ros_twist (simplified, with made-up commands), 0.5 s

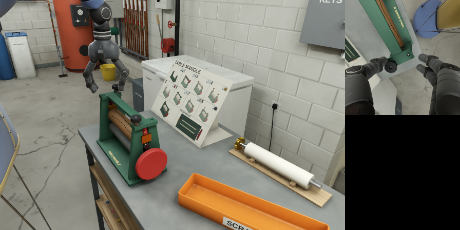R 497 183 247, -1 0 -100, -97 25 1, 78, tips 0 -51 176, 15 50 178, -15 49 178. Camera 447 -744 581, 29 84 -45, 95 -31 2

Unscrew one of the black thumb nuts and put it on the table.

twist: {linear: {x: 0.016, y: 0.013, z: 0.000}, angular: {x: 0.00, y: 0.00, z: 0.00}}
gripper: {position: 0.078}
thumb: {thumb_x: 0.000, thumb_y: 0.002, thumb_z: 0.001}
index: {index_x: 0.000, index_y: -0.004, index_z: -0.001}
middle: {middle_x: 0.000, middle_y: -0.004, middle_z: -0.002}
